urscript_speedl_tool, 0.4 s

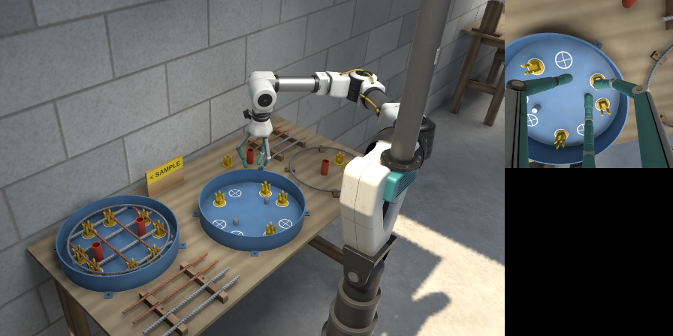R 50 941 1359, -2 100 9, 100 1 9, 33, tips 0 -38 200, 13 8 200, -14 8 199. Base. Camera 1073, 2 57 82, 100 -4 0

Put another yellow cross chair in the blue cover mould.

speedl(in_tool([0.088, 0.190, 0.006, -0.10, -0.05, 1.38]), a=5)
rq_move(207)
set_thumb([0.000, 0.000, 0.000])
set_index([0.000, 0.000, 0.000])
set_middle([0.000, 0.000, 0.000])
set_base([0.000, 0.000, 0.000])
